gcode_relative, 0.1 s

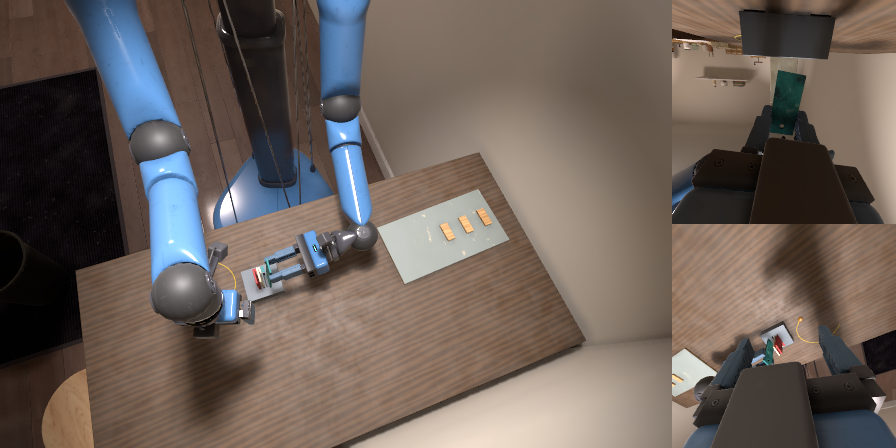R 638 -16 236, 0 0 -100, 0 -100 0, 94. L 514 61 110, 33 -94 -9, 94 31 14, 35. Base. Camera 745 151 951, -37 7 -92, 4 100 6

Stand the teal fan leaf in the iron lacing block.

T2 G91 G1 X0.8 Y-1.8 Z-2.1 A0.0 B0.0 C0.0 S0.0
